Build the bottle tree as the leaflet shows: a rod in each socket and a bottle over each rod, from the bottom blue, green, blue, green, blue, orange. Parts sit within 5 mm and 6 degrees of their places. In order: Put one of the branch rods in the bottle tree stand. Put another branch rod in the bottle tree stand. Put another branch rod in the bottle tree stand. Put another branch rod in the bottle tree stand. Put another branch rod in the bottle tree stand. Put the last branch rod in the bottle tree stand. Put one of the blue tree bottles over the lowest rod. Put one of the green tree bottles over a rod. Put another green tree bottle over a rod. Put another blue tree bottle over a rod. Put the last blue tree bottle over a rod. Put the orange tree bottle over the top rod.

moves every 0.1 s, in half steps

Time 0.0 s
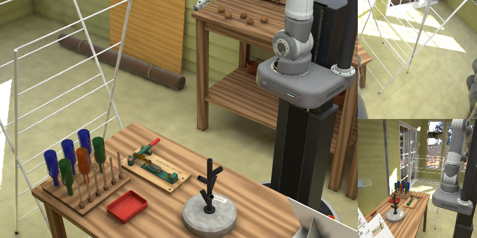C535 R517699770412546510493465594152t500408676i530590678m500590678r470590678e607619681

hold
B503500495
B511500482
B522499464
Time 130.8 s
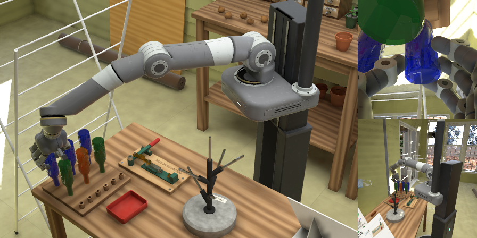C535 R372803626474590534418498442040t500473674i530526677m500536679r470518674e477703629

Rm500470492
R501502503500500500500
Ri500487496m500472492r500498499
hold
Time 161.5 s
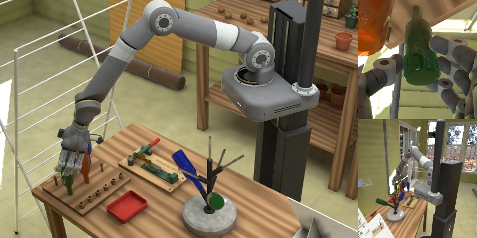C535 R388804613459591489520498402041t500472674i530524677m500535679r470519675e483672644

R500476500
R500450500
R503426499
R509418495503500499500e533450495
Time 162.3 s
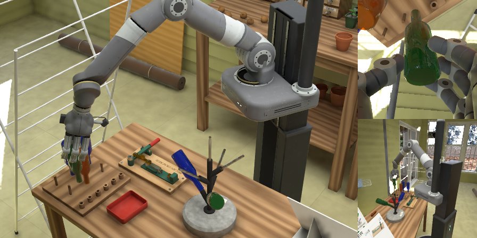C535 R402780603472596495519501402041t500472674i530522676m500536679r470519675e494657639

R574452443510504474500
R575454444510502474500
R574452441510502474500
R574454441510504474500
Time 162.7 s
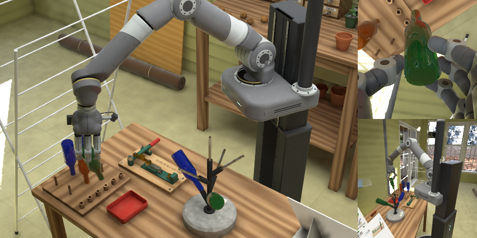C535 R418769591490599502517504402041t500472674i530522676m500536679r470519675e500653632

R574454441510504474500
R576454442511502474500
R576454442511502474500
R576456442510504474500
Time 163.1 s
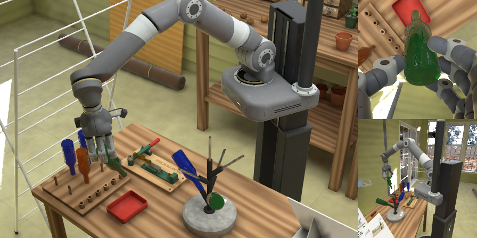C535 R435760579509599510516508402041t500472674i530522676m500536679r470519675e504654625

R576456442510504474500
R576456442510502474500
R576456442510502474500
R576456442510504474500
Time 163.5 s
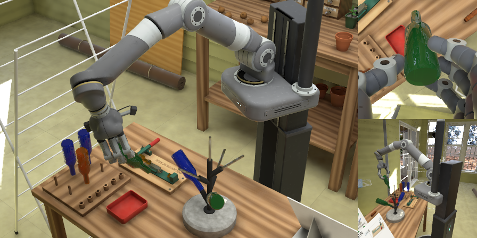C535 R452750566527595516516512402041t500472674i530522676m500536679r470519675e505657618

R575458446510504474500t500525491i500490496m500470491r500496499
R570466450509502475500
R558492473507502484500
R544514495
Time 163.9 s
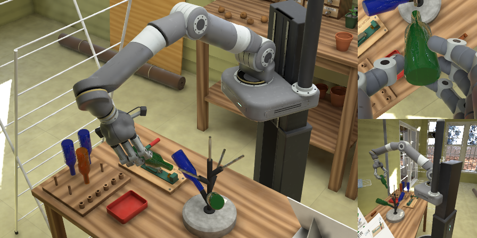C535 R466746558539590520516515402041t500472675i530522676m500536679r470519675e506661612

R524512506502500496500
R507502503
hold
hold
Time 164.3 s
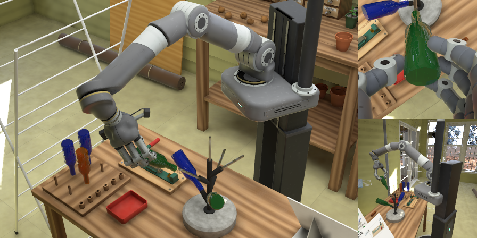C535 R467747559540589521516516403041t500472675i530522676m500536679r470519675e507660612

R502498501
R505500502
R510502502
R512502503
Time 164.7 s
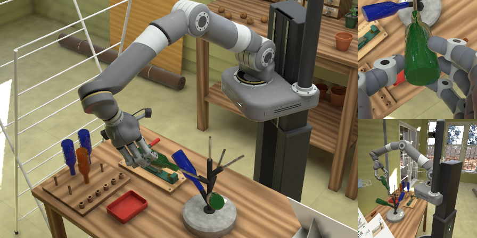C535 R469747559540589521516515403041t500472675i530522676m500536679r470519675e508659612

R512502503
R510504502
R507504503
R507506503
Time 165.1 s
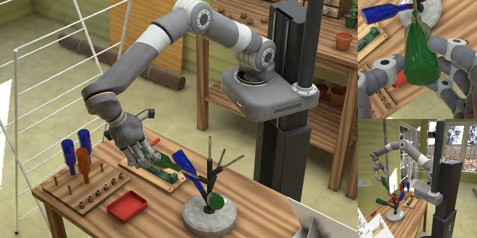C535 R471748560540589521516516403041t500472675i530522676m500536679r470519675e509658613

R505506504499500497500
R504506506499502497500
R503508508499504497500
R501506507499502497500
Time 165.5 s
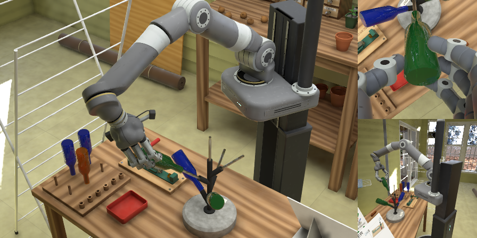C535 R472750561542588520515515402041t500472675i530522676m500536679r470519675e508657614

hold
hold
Rt500524491m500469490
hold
R505504502
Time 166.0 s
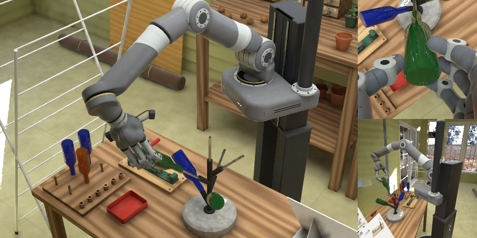C535 R472750561543588519515514402041t500472675i530522676m500536679r470519675e508657614

R516516507
R526524511
R529528513
R529530513499500497500
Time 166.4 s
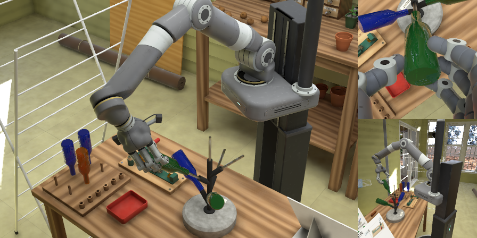C535 R478756563543588520515514402041t500472675i530522676m500536679r470519675e510655615

R527532512500500496500
R524530511502500495500
R525530509502500495500
R522530510502500496500
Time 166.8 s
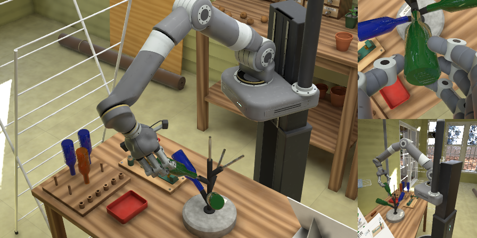C535 R483763566546586521516515402041t500472675i530522676m500536679r470519675e509655615

R522526510502500496500
R516520507502500496500
hold
hold
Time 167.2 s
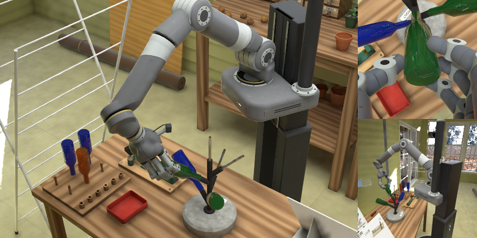C535 R486767567547585521516516403041t500472675i530522676m500536679r470518675e509656615

hold
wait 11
Rt500523492i500490496m500469489r500497499
hold
hold
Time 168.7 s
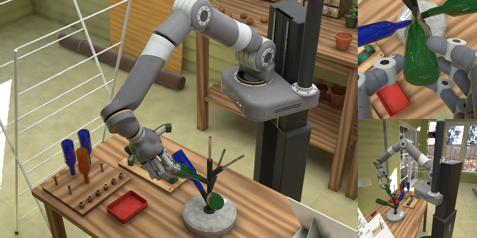C535 R486767567547585521516516403041t500472675i530521676m500535679r470518675e509656615

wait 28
Rt500520494i500492497m500477494r500498500
R500500500t500509498i500497499m500488497r500499500
Rt500499500i500501500m500501500r500501500
Rt500498500i500502500m500502500r500502500
Rt500497500i500504500m500503500r500503500
Rt500496500i500505500m500503500r500504500
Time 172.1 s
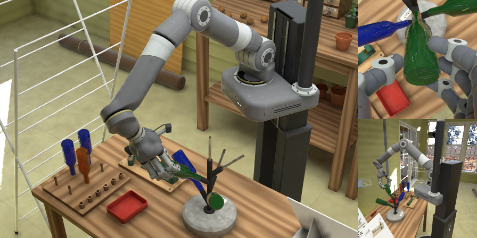C535 R486767567547585522516516403046t500469675i530523676m500538679r470520675e509656615

Rt500489500i500516501m500509499r500518501
Rt500485500i500520502m500512499r500525502
R498498499m500507500r500529502
R487486494i500510501m500501500r500516501
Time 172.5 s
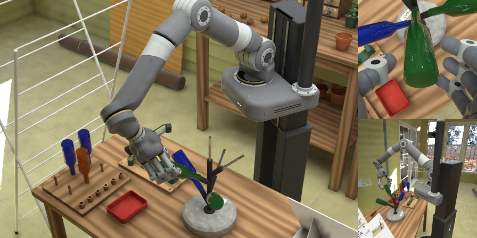C535 R486767567548585521516516403068t500457675i530541678m500548678r470543677e509656615

R469470491t500500501i500500501m500497500r500500501
R447466501500506504500t500502500i500498500m500495499r500495500e496504500
R430470519502512510500m500495499
R424480543503516517500t500501500i500499500m500499500r500499500
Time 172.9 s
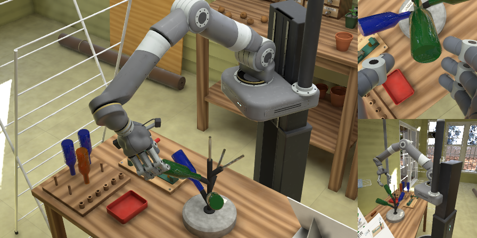C535 R475760567545587520511517402065t500456676i530542678m500544678r470545678e508657615

R422492562505520522500t500506499i500497500m500498500r500498500
R423498569505522522500t500501500i500499500m500500501r500500501
R421498568505522522500t500499500m500498500r500497500
R422500566505522524500i500501500
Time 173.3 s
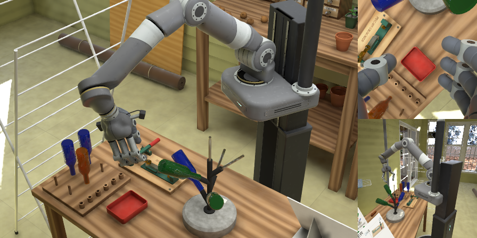C535 R457759581534593517492521403062t500458675i530541678m500543678r470544678e507653621

R421500568506522525500
R423502569506522525500
R421506568506522525500
R422512566506522525500
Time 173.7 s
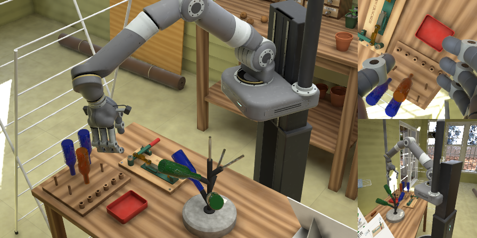C535 R440760597520597517471522407062t500456676i530541678m500542678r470542678e506651626

R425518565506522525500
R425524565506522525500
R426528563505522524500
R426532563504522526500
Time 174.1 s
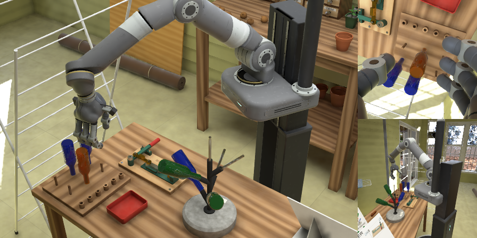C535 R423765611506598519451519415062t500456676i530541678m500542678r470542678e502653628

R428538562506520527500
R429544560506520525500
R430546559506522525500
R431550557506522527500
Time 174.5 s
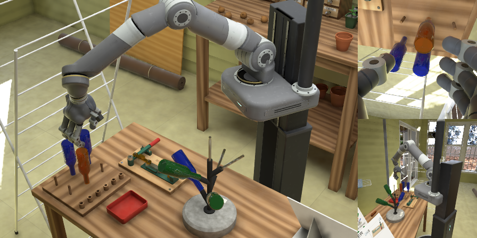C535 R407774625492597524435513425062t500456676i530541678m500542678r470542678e497660628

R433552558506522527500
R433550556505520524500
R434550554505520524500
R445542545504516520500
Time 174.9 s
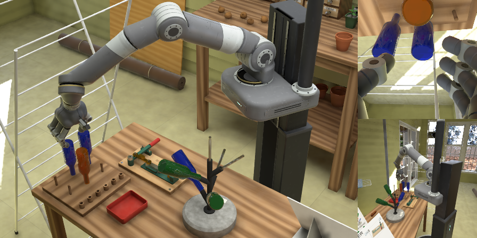C535 R391785638480593530422503438062t500456676i530541678m500542678r470542678e490670627

R461530533504512515500
R479516517502506510500
hold
hold
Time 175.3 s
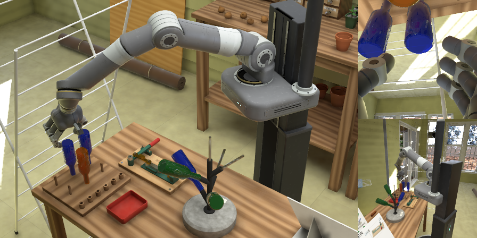C535 R386789643475591533418499442062t500456676i530541678m500542678r470542678e487675627

R501500498
hold
hold
R499520497
